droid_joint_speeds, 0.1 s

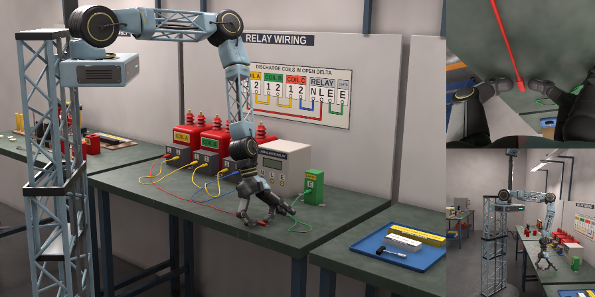R joints -32 88 -24 102 -18 -13 20, 620 -6 5, 22 -27 -94, 87 49 6, 25, tips 0 -25 156, 30 126 156, 0 23 160, -30 125 157. Torso joints 924. Base. Camera 459 -1898 763, 1 97 -24, 100 -1 0

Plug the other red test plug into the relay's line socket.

[0.02, 0.02, 0.01, -0.05, -0.01, 0.02, 0.00, 0.89, 0.000, 0.000, 0.000, 0.000, 0.000, 0.000, 0.000, 0.000, 0.000, 0.000, 0.000, 0.000, -0.001, 0.000, 0.000, 0.00]
